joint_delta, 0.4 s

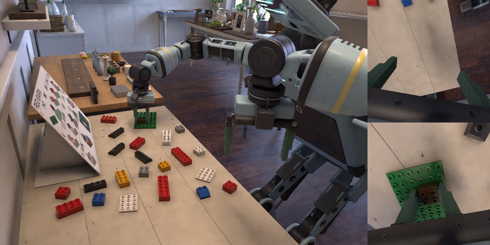R joints 129 63 -111 83 95 -75 -50, 546 -466 23, 0 0 -100, 94 -35 0, 37. L joints 144 45 -92 104 -73 99 -61, 494 218 239, 0 0 -100, -85 52 0, 110. Torso joints 309. Base. Camera 864 623 561, -39 -81 -44, -91 42 3

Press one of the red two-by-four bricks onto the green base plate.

R504502503506499494499508 B500500500
